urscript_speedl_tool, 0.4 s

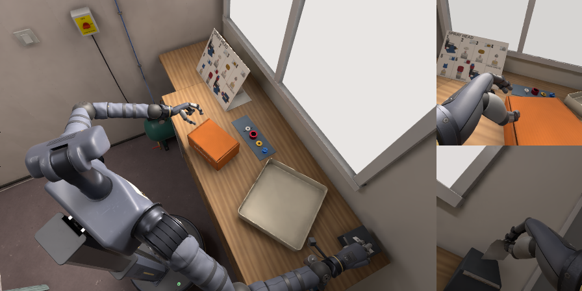R 542 1046 152, 72 63 30, 58 -78 24, 0, tips 14 45 123, 23 54 125, 6 61 124, -10 43 56, -22 42 51. L -130 1059 786, 74 60 -31, -53 24 -81, 51, tips 16 -14 124, 23 -79 126, 6 -79 125, -10 -41 66, -21 -39 59. Base. Camera 1223, -2 86 50, 100 2 0

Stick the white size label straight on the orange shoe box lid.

speedl(in_tool([0.000, 0.012, -0.022, -0.05, 0.00, -0.01]), a=5) # right
rq_move(255) # right
set_thumb([0.001, 0.003, 0.000]) # right
set_index([0.000, -0.003, 0.002]) # right
set_middle([-0.002, -0.002, 0.000]) # right
set_ring([0.000, 0.000, 0.000]) # right
set_little([0.000, 0.000, 0.000]) # right
speedl(in_tool([0.000, 0.000, 0.000, 0.00, 0.00, 0.00]), a=5) # left
rq_move(121) # left
set_thumb([0.000, 0.000, 0.000]) # left
set_index([0.000, 0.000, 0.000]) # left
set_middle([0.000, 0.000, 0.000]) # left
set_ring([0.000, 0.000, 0.000]) # left
set_little([0.000, 0.000, 0.000]) # left
set_base([0.000, 0.000, 0.000])
